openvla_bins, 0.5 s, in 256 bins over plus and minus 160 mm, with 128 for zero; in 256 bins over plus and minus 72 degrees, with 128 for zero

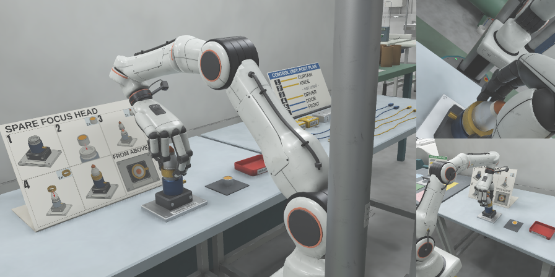R -103 79 1183, 5 96 29, 69 18 -70, 53, tips 22 29 177, 34 104 178, 9 103 179, -14 57 94, -30 55 85. Base. Camera 543, -5 -95 -30

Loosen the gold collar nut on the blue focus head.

128 128 127 124 58 107 67 129 146 123 127 119 125 128 120 125 128 128 123 129 129 124 128 128 128
